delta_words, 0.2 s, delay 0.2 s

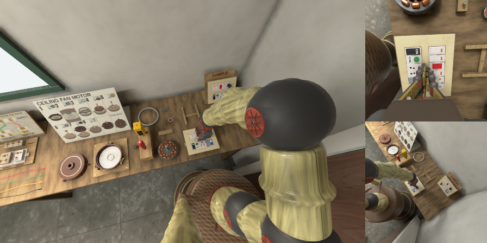R 116 847 280, 0 100 0, -23 0 97, 0. Camera 909, 0 91 42, 100 0 0

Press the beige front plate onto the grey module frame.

R down 20 near 2 tipaway 0
